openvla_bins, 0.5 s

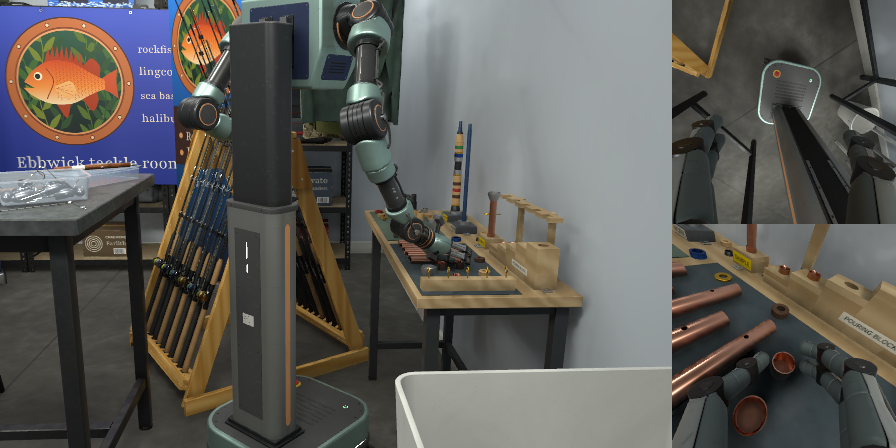R 355 103 1675, 71 41 58, 67 -11 -74, 32, tips 0 -25 145, 12 24 147, -12 24 147. L -198 -65 1985, 8 100 2, 85 -6 -53, 126, tips 0 75 145, 12 -74 147, -12 -74 147. Base. Camera 496, 1 -97 -22

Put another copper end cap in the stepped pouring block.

128 128 128 128 128 128 35 128 130 128 128 123 128 128 125 128 128 128 128 128 128 128 255 128 128 128 128 128 128 128 128 128 128 128 128
